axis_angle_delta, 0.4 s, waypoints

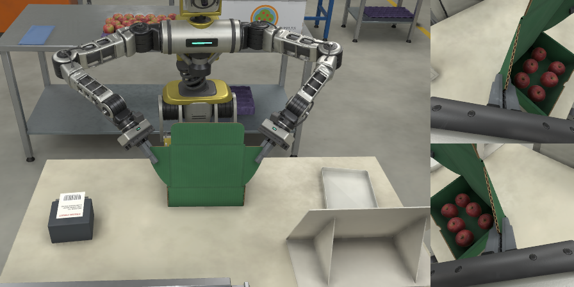R 527 -187 175, 45 57 -69, 79 -61 2, 2. L 552 138 176, 36 -63 -69, -88 -48 -2, 2. Base. Camera 1730 -169 1062, -81 12 -57, 12 99 3

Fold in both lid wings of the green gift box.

right position: -1.2 1.0 -0.3; rotation: 0.01 -0.05 -1.00 14.8; gripper: 0.0
left position: -1.4 -0.7 -0.4; rotation: -0.02 -0.05 1.00 15.1; gripper: 0.0
base: 0.0 0.0 0.0
